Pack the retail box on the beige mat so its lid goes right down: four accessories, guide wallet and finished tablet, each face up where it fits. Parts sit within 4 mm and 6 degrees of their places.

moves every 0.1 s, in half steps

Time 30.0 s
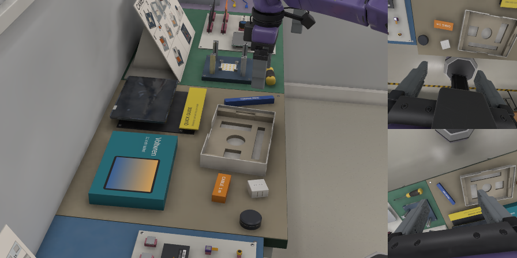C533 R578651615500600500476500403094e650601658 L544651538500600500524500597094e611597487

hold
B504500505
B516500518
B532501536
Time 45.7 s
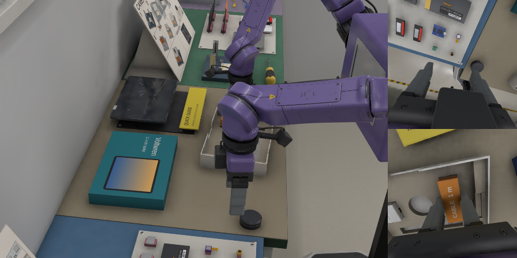C533 R539721598500600500521500598032e575602640 L527686471500600500498500600074e605609447

hold
hold
R499502498
R499504498500502500500
R499508498
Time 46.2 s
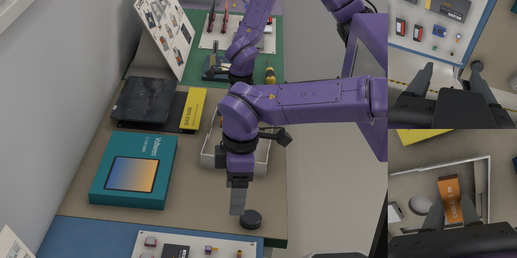C533 R539721598500600500521500598032e575602640 L527686471500600500498500600074e605609447

R500514500
R500518500
R500518500
R500512500
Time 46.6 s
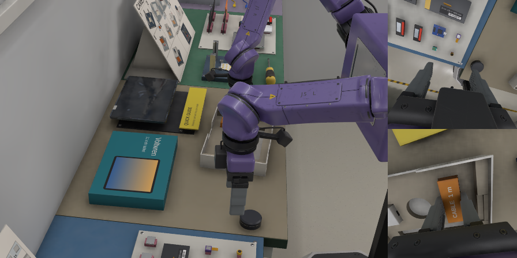C533 R539723598500600500522500598032e573604639 L527686471500600500498500600074e605609447

hold
R500502500
hold
hold
R500500500500500500510
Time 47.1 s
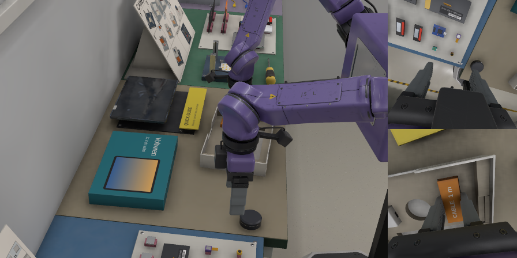C533 R539724598500600500522500598032e572604639 L527686471500600500498500600074e605609447

R500500500500500500509
hold
hold
R500492500
R500480500
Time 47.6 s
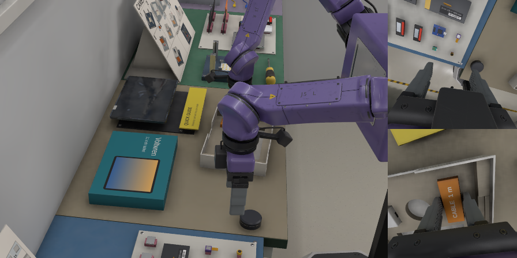C533 R539724598500600500522500598041e572604639 L527686471500600500498500600074e605609447

R501454502
R502426506500498500500
R508412527500492500500
R517418562500482500500e582470570
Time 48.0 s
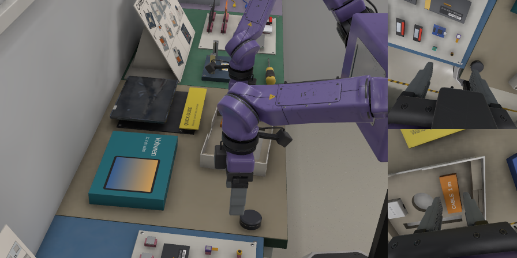C533 R539715599500600500521500598041e579600644 L527686471500600500498500600074e605609447

R525440597500470500500e590482585
R532466622500464500500
R533486615502464499500
R525498589502474499500
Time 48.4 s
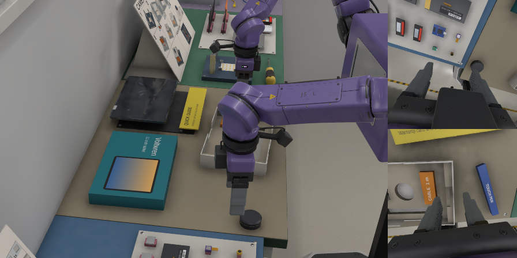C533 R543707616499600499504501600041e593598658 L527686471500600500498500600074e605610447

R516502558502482499500
R511502538501488498500
R509502531501490498500e519510524
R511502530501488498500e521544561
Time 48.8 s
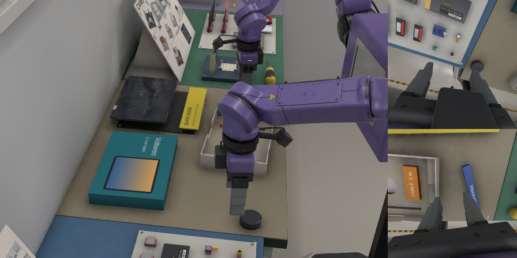C533 R546707624500600500495500600041e599600663 L527686470500600500498500600074e605610447

R511502532502488499500e524590601
R513502530499486498500e529656639
R507502531500488500500e533716647
R506516536501492502500e537752623
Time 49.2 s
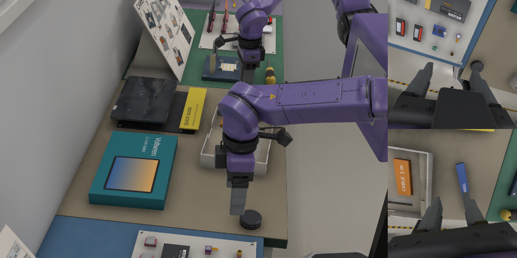C533 R548707629501600499487501599041e603619682 L527686471500600500498500600074e605610447

R504534543503492503500e544770583
R508550543502492501500e547754541
R509556533e537678512
R508550521e523588500
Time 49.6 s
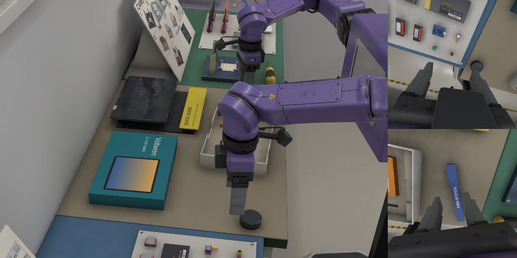C533 R548713635500600499482501598041e610660692 L527686471500600500498500600074e605610447

R505536511e510522499
Re502498501
hold
hold
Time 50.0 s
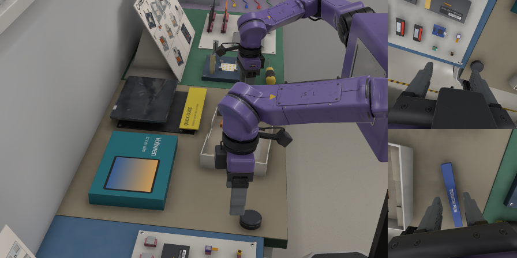C533 R549718636500600500482500598041e611663692 L527686471500600500498500600074e605610447

hold
hold
R502514499e500494500
R502530499e498486501
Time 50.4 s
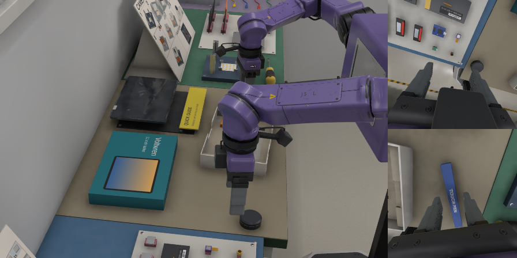C533 R549719636500600500482500598041e611663692 L527686471500600500498500600074e605610447

R500542500e494476502
R500544500e490472501
R500530500e492478500
R499516498498502501472e496488501
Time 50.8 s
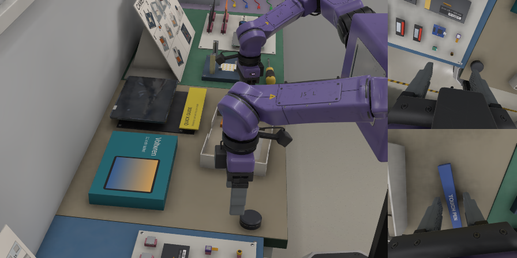C533 R549725636500600500482500598039e610658693 L527686471500600500498500600074e605610447

hold
hold
R500502500500500500500
hold
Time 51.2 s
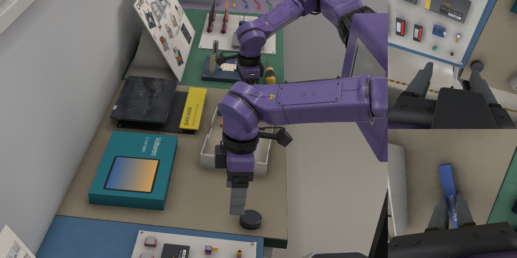C533 R549725636500600500483500599019e610658693 L527686471500600500498500600074e605609447

R500500500500500500491
R500498500
R500486500
R500466500
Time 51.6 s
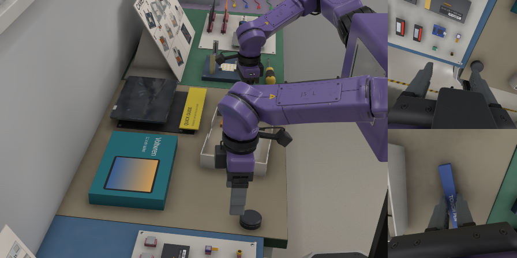C533 R549724636500600500483500599019e610658693 L527686471500600500498500600074e605609447

R499432496501498502500e505502503
R501408487500494500500
R503408453502474499500
R505426415502452499500e429372478
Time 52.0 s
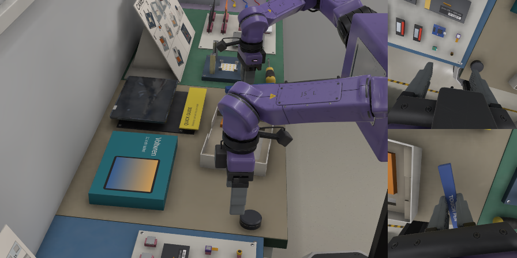C533 R549711633500600500476500597019e609656693 L527686471500600500498500600074e605610447

R508456379502434499500
R510480358500424500500
R511494347498418499500
R512500345496416499500
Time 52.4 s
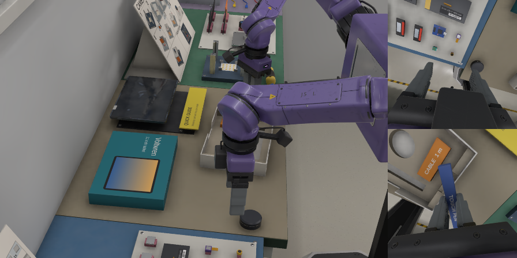C533 R550707611499600502439498579019e592631683 L527686471500600500498500600074e605610447

R512502345495414497500
R510502345496416499500
R511508347496418499500
R509516356496422499500
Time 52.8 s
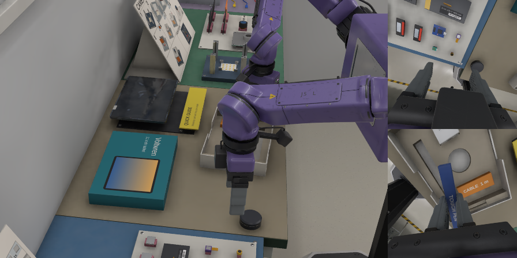C533 R552707587500600501410499544019e573621664 L527686471500600500498500600074e605610447

R510544387496438499500
R506568426498458499500
R504576462
R500566485
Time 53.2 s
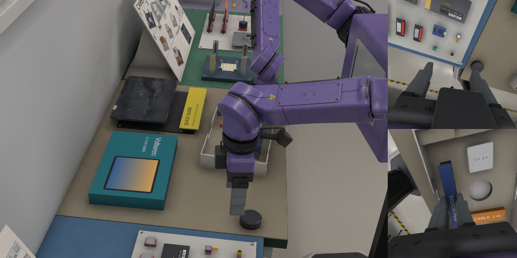C533 R553717574500600501402500522019e563623649 L527686471500600500498500600074e605610447

R499542496
hold
hold
hold
hold
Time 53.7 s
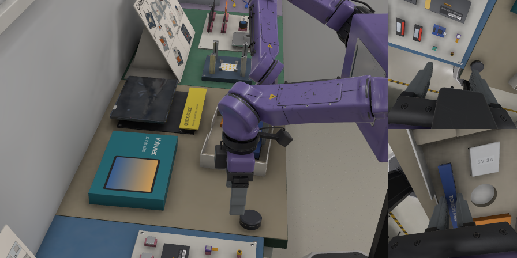C533 R553721574500600500402500522019e561626647 L527686471500600500498500600074e605610447

R501500502500498500500
R502502501
R502508499
R502514499
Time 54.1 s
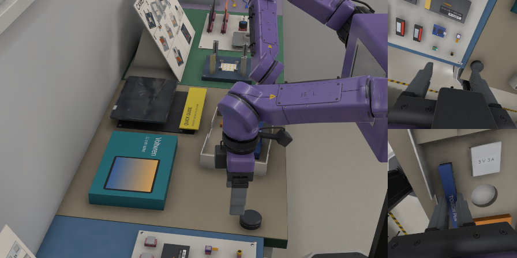C533 R553721574500600500402500521019e561626647 L527686471500600500498500600074e605610447

R500520500
R500520500
hold
R500508500
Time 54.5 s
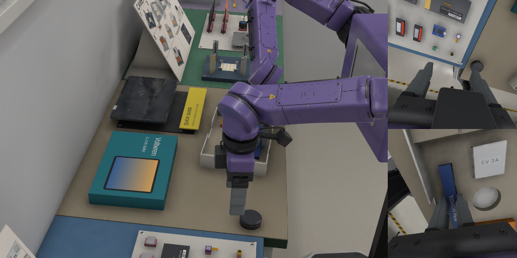C533 R553724574500600500402500521019e559627646 L527686471500600500498500600074e605610447

hold
hold
R500502500500500500510
R500502500500500500507
R500498500 L501500502
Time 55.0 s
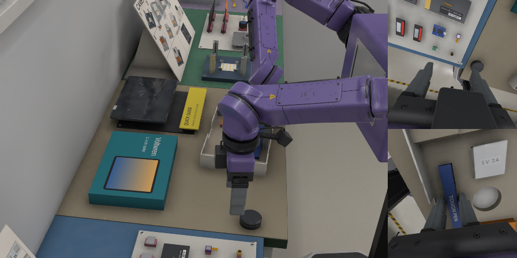C533 R553725574500600500402500521026e559627646 L527686471500600500498500600074e605610447

R500488500 L501508512
R500472500 L501518525
R499444502 L505534548e481502507
R496422507 L511550570
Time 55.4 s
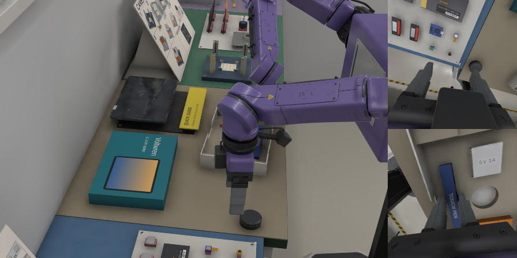C533 R553721574500600500402500521026e561626647 L527688474500600500498500600074e604609448

R477410523500498500500 L523564589
R456412544 L537572600
R431432565500496500500 L554574601e474492526
R417454580500496500540 L565574596e477492523
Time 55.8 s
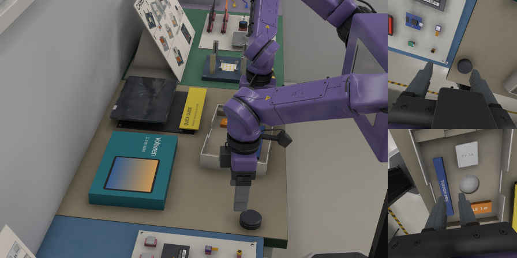C533 R547707580499600500402499520026e567620655 L532699488500600499498501600074e599608452

R409472588500496500540 L560582574e474502518
R405480591500496500535 L548588551e468510517
R401482592502496499500 L528580525
R402484594502494499500 L513564511
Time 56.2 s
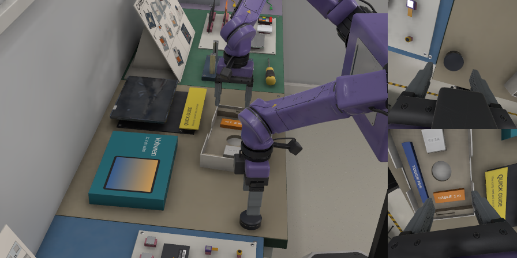C533 R532703594500600499401500517072e573622663 L541712499500600499498501600074e594609456

R402482594 L505538503
R404482594500494500500
R410482588
R418484577502496501500 L500500500
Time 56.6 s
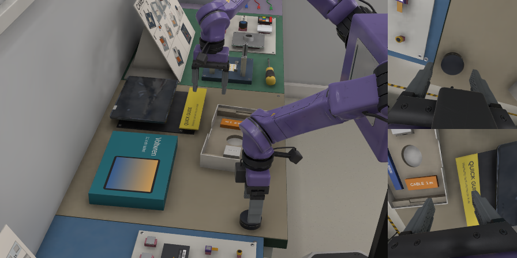C533 R517700609500600499401501514072e574623666 L541717499500600500498500600074e592611456

R436490562
R452492543502498501500
R474496524
hold
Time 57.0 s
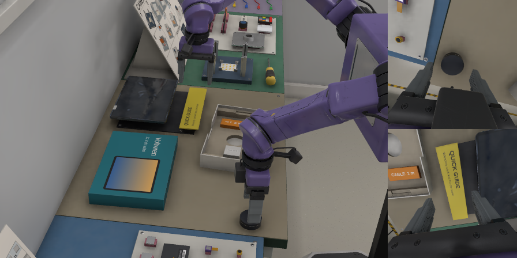C533 R508698617500600500401500513072e573624666 L541717499500600500498500600074e592611456

hold
hold
hold
L500514500
L501530502
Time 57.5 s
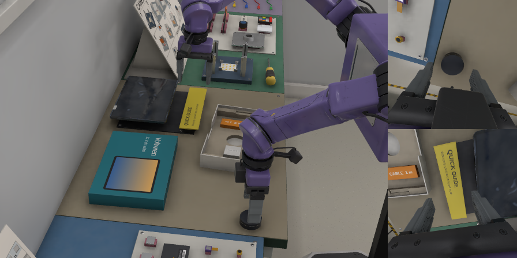C533 R508698617500600500401500513072e573624666 L541717499500600500498500600074e592611456

L501544502
L500546500
L500534500
hold
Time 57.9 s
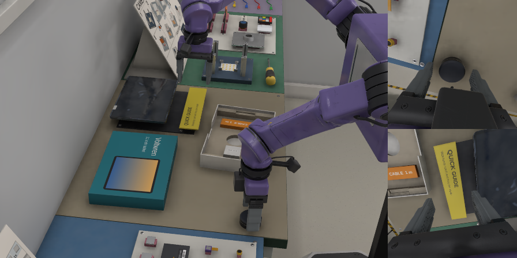C533 R508698617500600500401500513072e573624666 L541724499500600500498500600074e588613458

hold
L500502500500500500471
L500500500
L500500500
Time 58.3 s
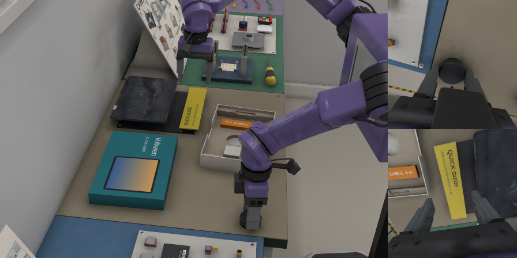C533 R508698617500600500401500513072e573624666 L541725499500600500498500600050e587613458

hold
L500498500e502504493
L500486500500500500493
L500468500
L501436502
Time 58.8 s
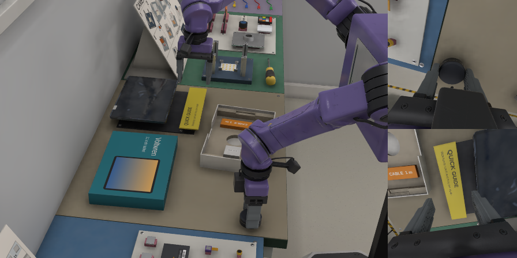C533 R508698617500600500401500513072e573624666 L541724499500600500498500600050e588613457

L501412510
L499408540e528462511
L499422577500500500500e502466537
L496452611e471472566
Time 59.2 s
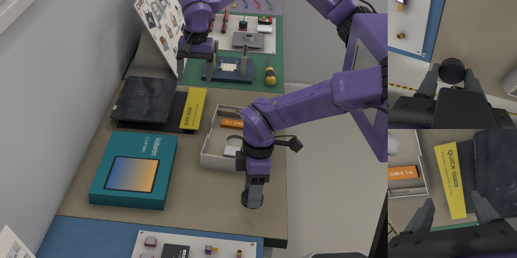C533 R508698617500600500401500513072e573624666 L541710504500600500498500600050e593607459

L494476633e454478588
L495494643500498500500e445488599
L496498647
L496500649
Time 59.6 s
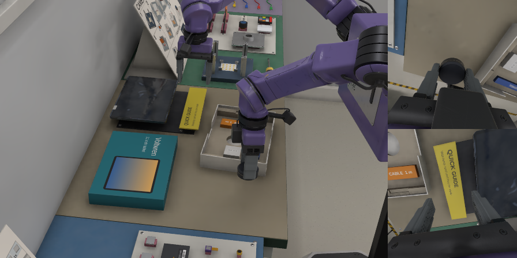C533 R508698617500600500401500513072e573624666 L540707525500600499497501600050e585604474

L496500647
L494500647502498501500e460514607
L494500647
L494500649
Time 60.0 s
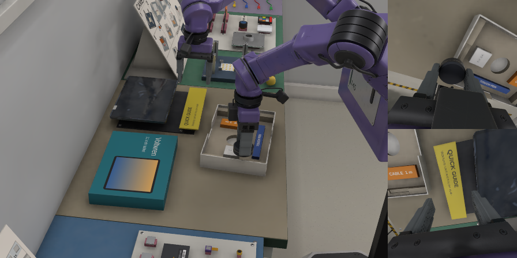C533 R508698617500600500401500513072e573624666 L539707549500600499496501600050e578605492

L496502647502498499500
L495508645e479538608
L494518635e481546601
L495544601e479552581
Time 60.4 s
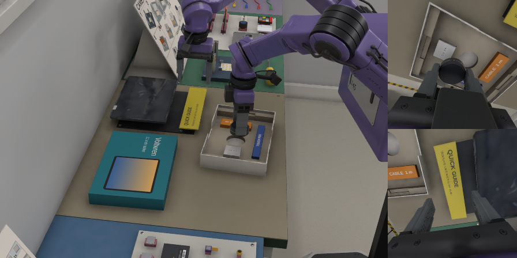C533 R508698617500600500401500513072e573624666 L538708572500600499496501600050e575611510

R500500500 L498568565e482552561
L498574530e484544538
L499562511e487534520
L498538501
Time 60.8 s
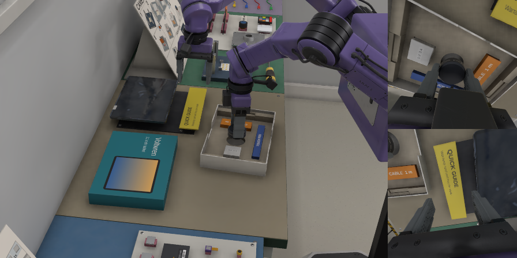C533 R508698618500600500401500513072e573624666 L538718580501600499495501600050e572618518

hold
hold
L500502500
hold
hold
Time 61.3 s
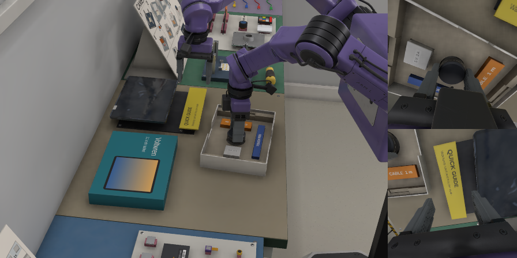C533 R508698618500600500401500513072e573624666 L538721580500600500495500600050e571620519

hold
L499502498
L499508498
L499516498e491512496
L500520500e488518493
L500520500e487520491
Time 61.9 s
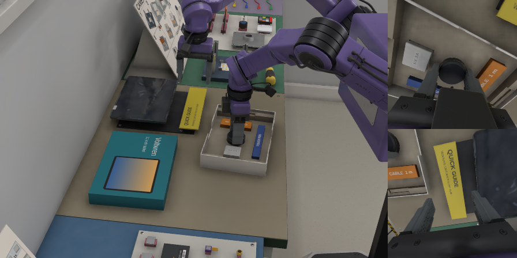C533 R508698618500600500401500513072e573624666 L538723580500600500496500600050e570621518

L500514500e492514494
Le495508495
hold
hold
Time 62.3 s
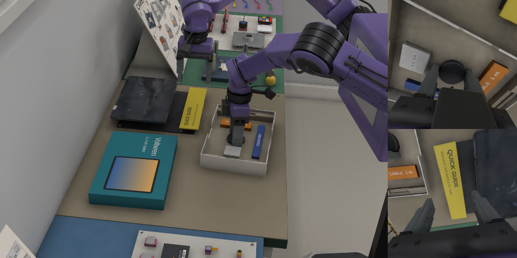C533 R508698617500600500401500513072e573624666 L538724580500600500496500600050e569623518

hold
L500502500500500500510
L500502500500500500509
R499500498 L500498500
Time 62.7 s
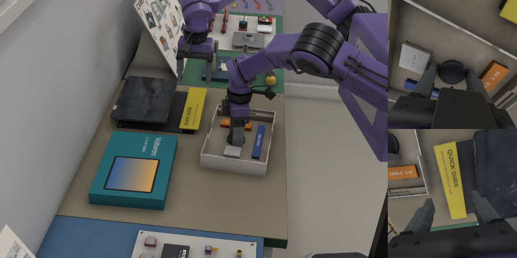C533 R508698617500600500401500513072e573624666 L538725580500600500496500600059e569623518

R499508490 L500486500
R496518480 L500472500
R495538462 L501446498
R494556450 L505424495
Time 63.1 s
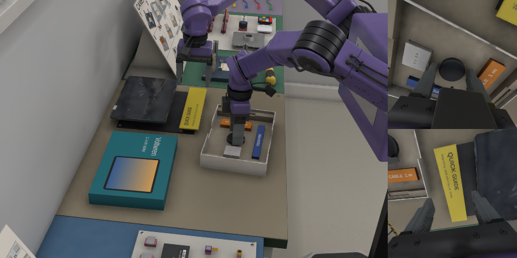C533 R507701615500600500401500513072e572624664 L538721580500600500496500600059e570621517

R494574450 L521410479
R495582460 L541410461e534430445
R497576476 L564428438e540426428
R501558487 L582448423e544430419
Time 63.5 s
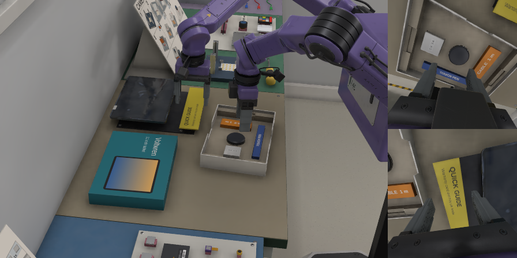C533 R506713608500600500401500513072e566629659 L543707575500600500495500600059e575611509

R501534496 L591466412e549434417
L597474408e553440416
L596478406e557446415
L595478409e560452417
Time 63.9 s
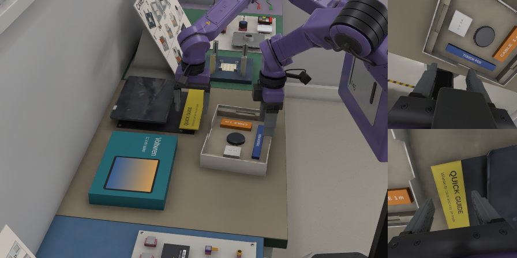C533 R506717608500600500401500513072e565631659 L557702561499600500496500600059e583600496

L590480414e561460421
L580482421e558470427
L564488438e548480443
R500500500 L546492456e534488457
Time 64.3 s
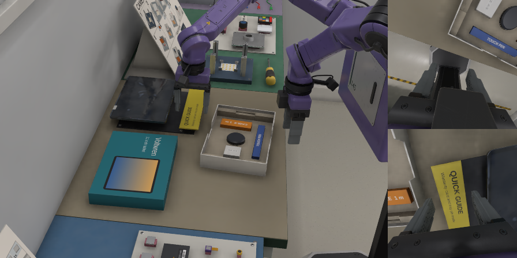C533 R506717608500600500401500513072e565631659 L570699548499600500496500600059e593595484

L526496476
hold
hold
L501500498
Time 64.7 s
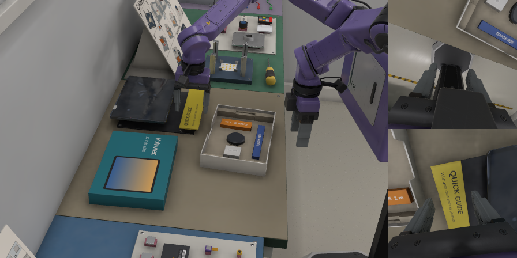C533 R506717608500600500401500513072e565631659 L574698545500600500495500600059e595594481

hold
hold
R500512500
R500526500
R500538500
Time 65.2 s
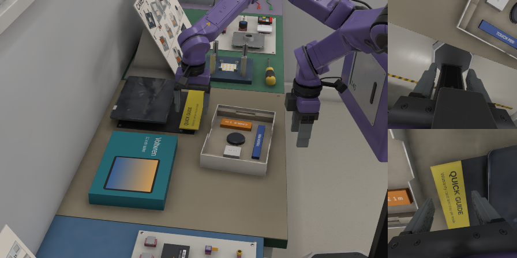C533 R506719608500600500401500513072e564632659 L574698545500600500495500600059e595594481

R499538498
R499528498
hold
hold
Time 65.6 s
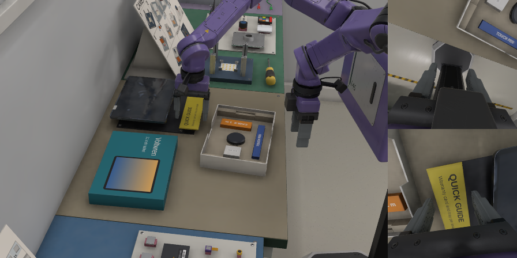C533 R506724607500600500401500513072e563634658 L574698545500600500495500600059e595594481

R502502499500500500477
hold
hold
R500500500
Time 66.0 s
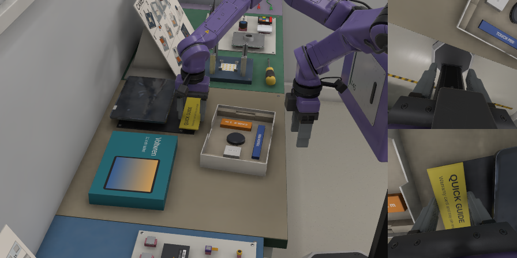C533 R506724607500600500401500513055e563634658 L574698545500600500495500600059e595594481

R500498500
R500484500
R501468498500500500490
R512444484
R528432465500502500500
